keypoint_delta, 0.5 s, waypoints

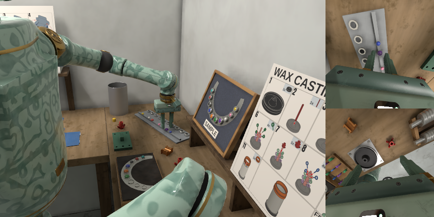R 35 432 252, 0 100 0, -6 0 -100, 110. L 23 534 1060, -1 100 -1, -97 -1 -24, 25. Base. Camera 1394, 0 39 92, 100 -1 0

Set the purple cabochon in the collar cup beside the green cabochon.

R500500500 L500510500 B500500500
